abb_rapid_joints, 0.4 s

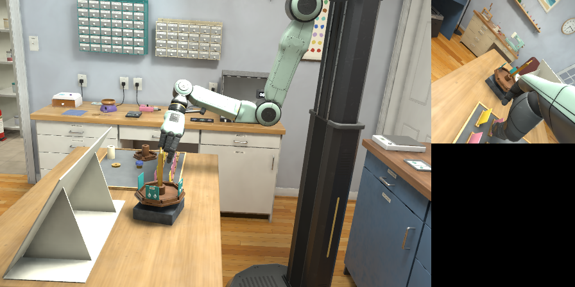R joints 11 7 100 40 -95 -84, 543 49 125, 18 2 -98, 21 98 6, 29, tips 19 23 149, 20 89 150, 8 52 89, -13 49 80. Torso joints 829. Base. Camera 639 1329 601, -19 -93 -31, -98 18 6
MoveAbsJ [11.0,6.9,99.9,40.4,-94.6,-84.1], vmax, fine, tool0;
g_MoveTo 28.7;
Set_thumb [19.2,22.8,149.1];
Set_index [19.8,89.1,149.7];
Set_middle [8.0,52.0,89.1];
Set_ring [-13.3,48.5,79.6];
Set_torso [828.7];
Set_base [0.0,0.0,0.0];

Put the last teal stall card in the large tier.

MoveAbsJ [21.4,17.5,83.7,39.0,-101.1,-94.5], vmax, fine, tool0;
g_MoveTo 28.9;
Set_thumb [19.3,22.1,149.1];
Set_index [19.6,89.0,149.7];
Set_middle [8.0,52.0,88.5];
Set_ring [-13.3,48.5,79.7];
Set_base [-0.1,0.0,0.0];
